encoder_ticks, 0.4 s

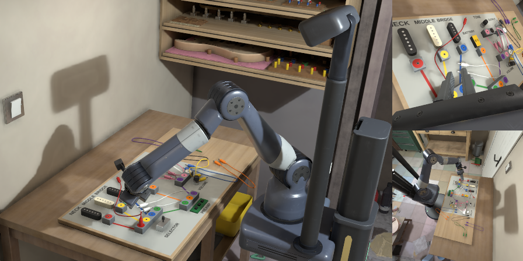R joints -50 49 73 -43 78 71, 483 274 113, 39 -58 -72, -18 -81 55, 17. Torso joints 508. Base. Camera -272 1505 1035, 37 -82 -43, -90 -43 5
1478,2601,2880,1558,2932,2851,17,508,0,0,2048

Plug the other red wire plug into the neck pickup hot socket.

1535,2587,2905,1529,2872,2495,17,508,0,0,2048
